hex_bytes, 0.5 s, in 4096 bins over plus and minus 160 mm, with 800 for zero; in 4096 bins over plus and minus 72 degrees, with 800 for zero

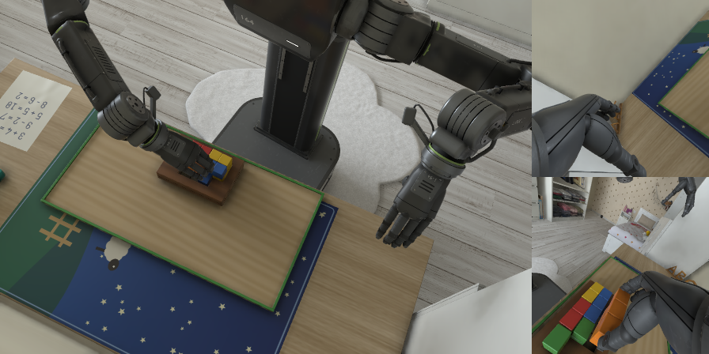R -99 877 473, 11 97 20, 91 -2 -41, 74, tips 12 -3 104, 17 85 106, 3 83 105, -11 79 102, -23 80 90. L 269 697 283, 0 100 0, 53 0 85, 81, tips 13 10 103, 18 -89 104, 3 -90 105, -11 -90 102, -24 -88 86. Base. Camera 1006, 6 90 44, 100 -7 0

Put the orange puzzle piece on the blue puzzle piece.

7F180387B7F07FA80942E800800800800800800800800800800800800800800800800800800800800800000800800800800800800800800800800800800800800800800800800
